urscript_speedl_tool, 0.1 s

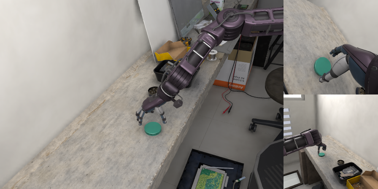R -14 611 657, 0 100 0, -100 0 6, 75, tips 13 -5 105, 20 83 106, 5 83 105, -8 34 55, -18 33 50. Camera 1253, -5 59 80, 100 9 0

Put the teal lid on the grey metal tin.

speedl(in_tool([-0.003, 0.000, 0.044, 0.00, 0.00, 0.00]), a=5)
rq_move(19)
set_thumb([0.000, 0.000, 0.000])
set_index([0.000, 0.000, 0.000])
set_middle([0.000, 0.000, 0.000])
set_ring([0.000, 0.000, 0.000])
set_little([0.000, 0.000, 0.000])
